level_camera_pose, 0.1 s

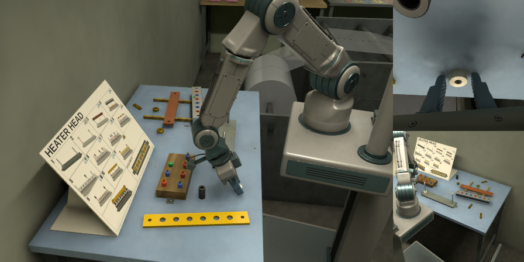R 121 683 761, 45 89 5, -11 0 99, 36. Base. Camera 702, 0 54 84, 100 1 0
R530671440545589505489500599036 B500500500

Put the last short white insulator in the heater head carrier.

hold
